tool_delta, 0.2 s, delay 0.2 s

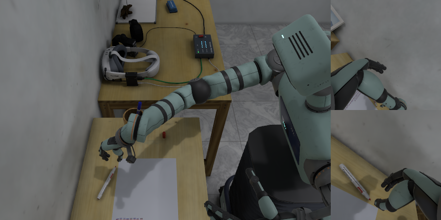R -183 777 448, -1 100 -4, -98 0 22, 28, tips 13 20 104, 20 60 105, 5 60 105. L 117 456 196, -58 -6 81, 80 -22 55, 81, tips 13 10 103, 20 -89 104, 5 -89 105. Camera 843, 0 76 65, 100 1 0

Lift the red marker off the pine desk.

R530508538500500500494t499501500i501498501m500498501 L500500500
